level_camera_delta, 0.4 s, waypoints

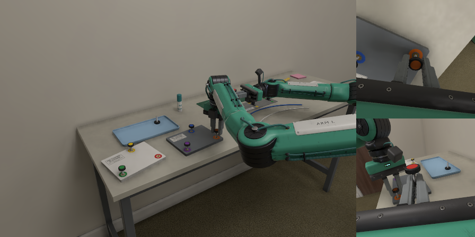R 237 444 1069, -93 1 -37, -37 0 93, 5. L 149 546 934, 0 100 0, 76 0 -65, 24. Camera 590, -1 46 89, 100 3 0

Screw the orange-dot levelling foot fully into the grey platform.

R500500500499499501499 L500500501501603500496
